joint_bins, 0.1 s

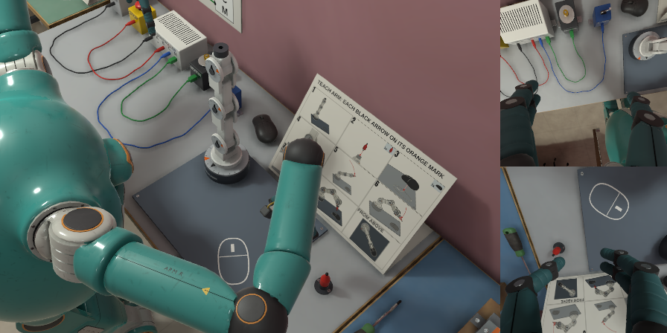R joints 92 79 -63 111 99 -92 -47, 455 -268 189, -1 1 -100, -18 98 1, 52, tips 0 -37 145, 12 32 146, -12 32 146. L joints 23 128 16 111 -48 93 -57, 349 348 358, 1 0 -100, 0 -100 0, 126, tips 0 75 145, 12 -74 147, -12 -74 147. Torso joints 442. Base. Camera 134 -728 1123, 26 55 -79, 90 -43 0

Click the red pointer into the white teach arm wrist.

123 130 126 119 124 133 114 110 128 128 128 128 128 128 128 128 128 129 128 128 128 128 129 128 255 128 128 128 128 128 128 128 128 128 127 128 128 128
